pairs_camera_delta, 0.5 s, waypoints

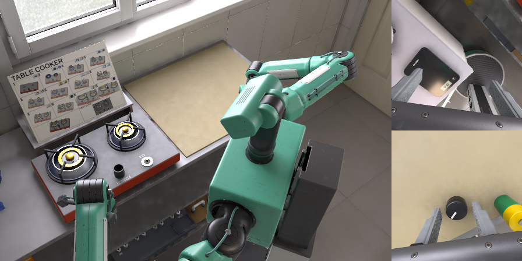R 253 -118 1969, -3 66 75, 97 -16 18, 51. L -267 295 1204, -3 66 75, 36 -69 63, 110. Base. Camera 1428, 3 -66 -75

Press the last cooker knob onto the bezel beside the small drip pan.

R: position x=+0 y=+0 z=+0 rotation rx=-0.1 ry=+0.3 rz=+0.3 grip=-50 | L: position x=+0 y=+0 z=+0 rotation rx=+0.1 ry=+0.0 rz=+0.0 | base forward=+0 left=+0 turn_left=+0.0
